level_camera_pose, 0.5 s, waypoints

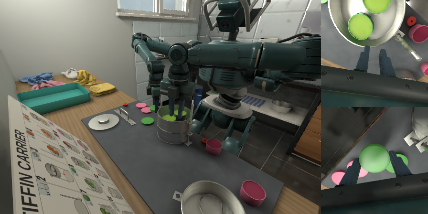R -19 370 697, 0 100 0, 18 0 -98, 62. L 60 277 476, 0 100 0, 88 0 -48, 22. Base. Camera 433, 1 47 88, 100 -1 0
R495592424500600500518500402062 L515569369500600500588500452022 B500500500

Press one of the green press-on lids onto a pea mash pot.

R508571419500600500544500410052 L522567352500600500600500490022
